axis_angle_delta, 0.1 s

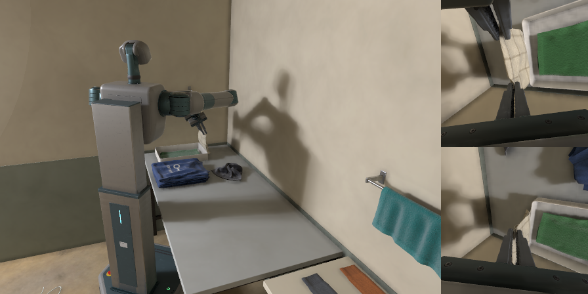R 715 -150 214, 50 -20 -84, -44 78 -45, 9. L 810 -74 214, 37 -30 -88, -50 73 -46, 4. Base. Camera -1256 -843 900, 90 26 -36, 28 -96 2

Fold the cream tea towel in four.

right position: -1.9 2.8 -1.4; rotation: -0.91 0.36 -0.22 2.3; gripper: 0.5
left position: -1.9 2.8 -1.5; rotation: -0.90 0.36 -0.22 2.3; gripper: 0.5
base: 0.0 0.0 0.0
